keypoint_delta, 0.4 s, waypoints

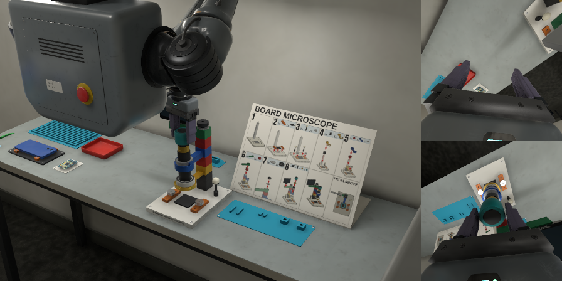R -96 665 1396, 0 100 0, -71 0 71, 58. L -250 676 1654, 0 100 0, 1 0 -100, 94. Base. Camera 914, -1 44 90, 100 2 0

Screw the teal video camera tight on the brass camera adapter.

R500500500492500523509501476 L500500500 B500500500
